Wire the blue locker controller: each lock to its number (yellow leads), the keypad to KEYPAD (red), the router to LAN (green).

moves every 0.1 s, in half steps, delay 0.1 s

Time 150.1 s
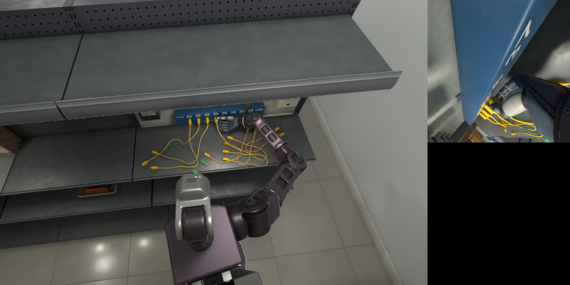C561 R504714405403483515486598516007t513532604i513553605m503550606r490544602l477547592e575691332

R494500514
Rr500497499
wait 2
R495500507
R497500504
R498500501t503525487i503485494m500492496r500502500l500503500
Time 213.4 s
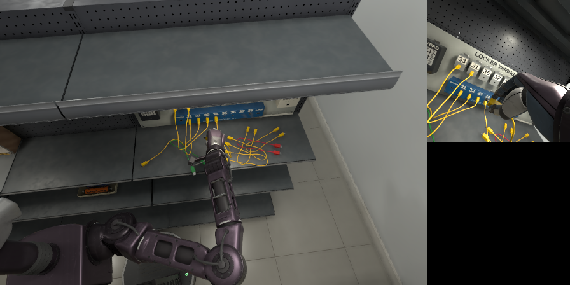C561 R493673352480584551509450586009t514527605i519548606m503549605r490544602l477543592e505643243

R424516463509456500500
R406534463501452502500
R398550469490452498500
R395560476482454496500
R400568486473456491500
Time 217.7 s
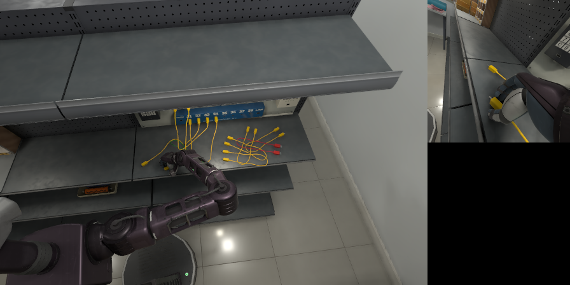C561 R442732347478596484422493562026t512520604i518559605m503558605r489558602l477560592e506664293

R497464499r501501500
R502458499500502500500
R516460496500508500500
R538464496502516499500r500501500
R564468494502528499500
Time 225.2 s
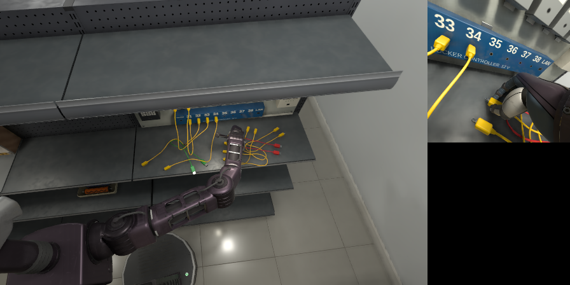C561 R520727389479596517543493590009t513528605i518550606m504550605r489545602l477544592e504666298

R495478498
hold
hold
R495498498
hold
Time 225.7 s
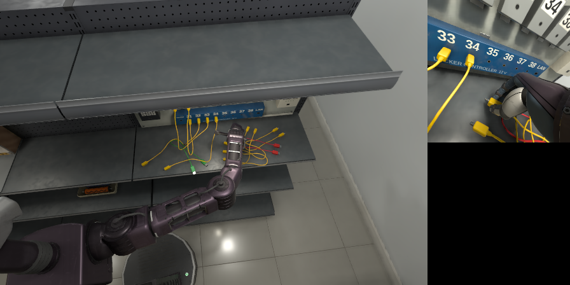C561 R520723389479596517543493590009t513528605i518549606m503550605r489545602l477544592e505665297

hold
hold
R495498498 B500499500
R493498499
R493498499 B500498500
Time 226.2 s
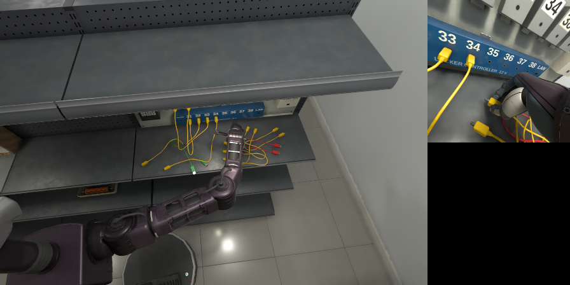C561 R519722389479596517543493590009t513528605i518549606m503550605r489545602l477544592e505665297

R490498498 B499497500
R487498498 B499496500
R489500497 B499495500
R487500496 B499495500
R485500497 B499494500
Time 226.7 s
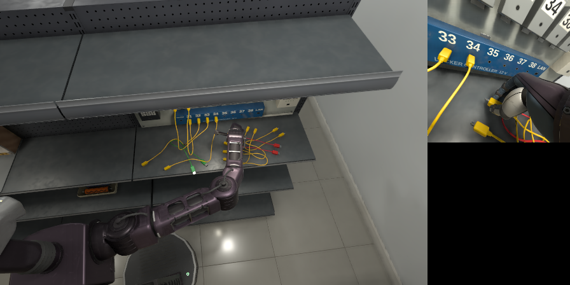C561 R519723389479596517543493590009t513528605i518549606m503550605r489545602l477544592e507664296

R483498498 B499493500
R480498497 B499492500
R480498497 B498492500
R478498498 B498492500
R478498496 B498491500
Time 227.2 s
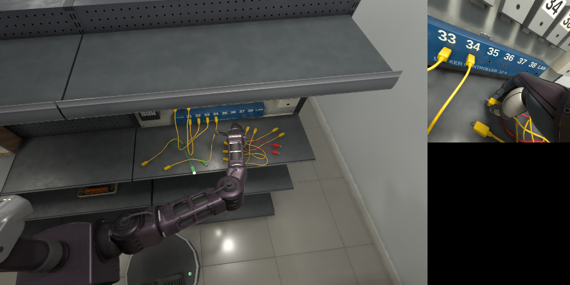C561 R519723389479596517543493590009t513528605i518549606m503550605r489545602l477544592e512664296

R475498495 B499490500
R474498498 B498489500
R474498498 B498489500
R473498496 B498488500
R470498495 B498488500
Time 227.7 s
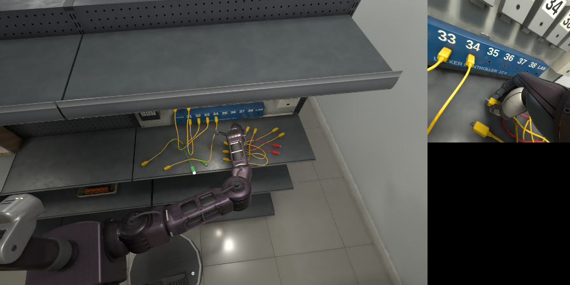C561 R519723389479596517543493590009t513528605i518549606m503550605r489545602l477544592e517663296

R469498496 B498487500
R469500496 B498487500
R469498496 B498486500
R467500497 B497486500
R466498495 B497485500
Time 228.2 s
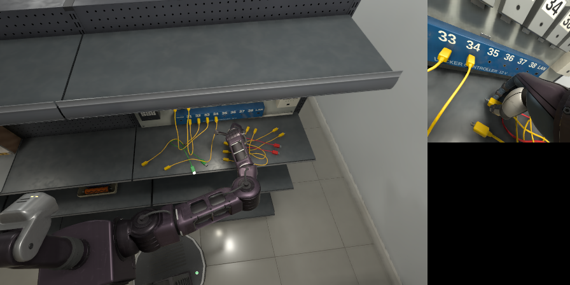C561 R519722389479596517543493590009t513528605i518549606m503550605r489545602l477544592e525663296

R465498493 B497485500
R463498494 B497484500
R464500496 B497484500
R461500495 B497484500
R464500496 B497484500
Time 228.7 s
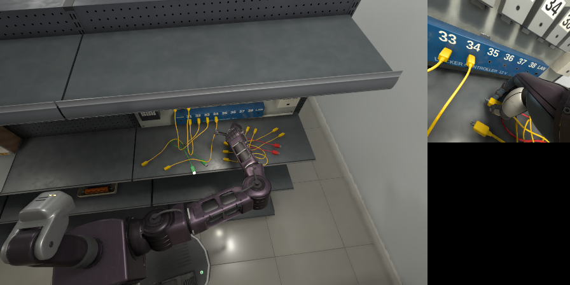C561 R519722389479596517543493590009t513528605i518549606m503550605r489545602l477544592e532663297

R461498495 B497483500
R461498495 B497483500
R461500495 B497483500
R460500496 B497482500
R459498494 B497482500
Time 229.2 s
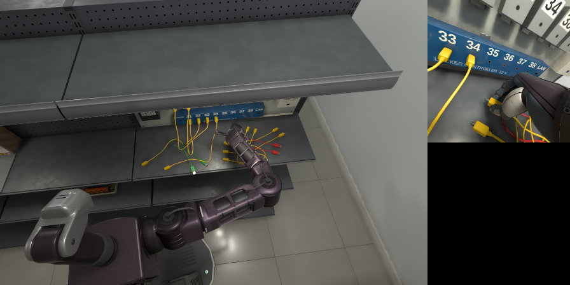C561 R519722389479596517543493590009t513528605i518549606m503550605r489545602l477544592e542664299

R459498494 B497482500
R461500493 B497483500
R459500494 B497482500
R460500496 B497482500
R460498496 B497482500
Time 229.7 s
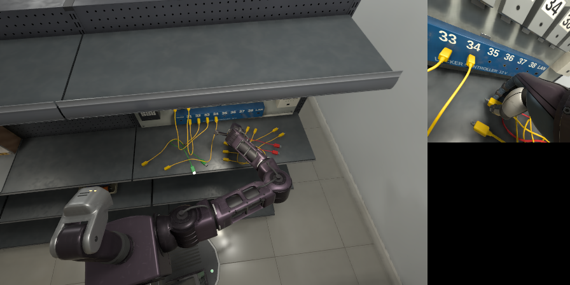C561 R519722389479596517543493590009t513528605i518549606m503550605r489545602l477544592e551665303

R463500494 B497483500
R461498493 B497483500
R459498494 B497482500
R461498495 B497483500
R462500497 B497483500
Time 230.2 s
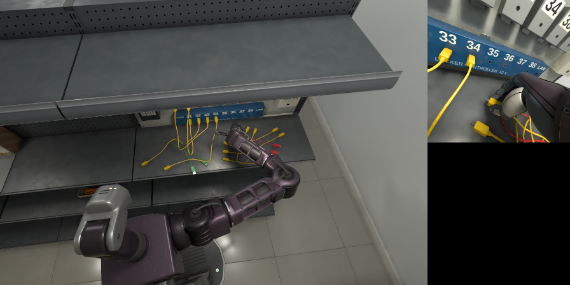C561 R519722389479596517543493590009t513528605i518549606m503550605r489545602l477544592e558667307

R461500495e492498520 B497483500
R461498495e490498519 B497483500
R462496497 B497484500
R463500494 B497484500
R465500493 B497484500
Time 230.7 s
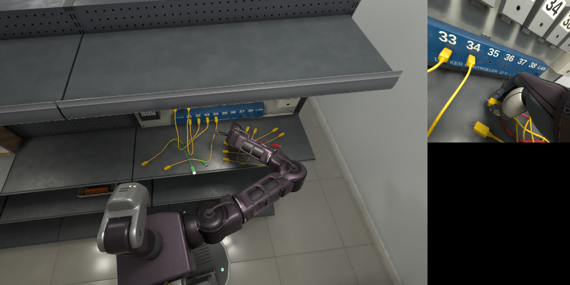C561 R519722389479596517543493590009t513528605i518549606m503550605r489545602l477544592e565667313

R466500495 B497484500
R469498496 B497485500
R466498495 B497486500
R466498495 B498486500
R469500496 B498486500
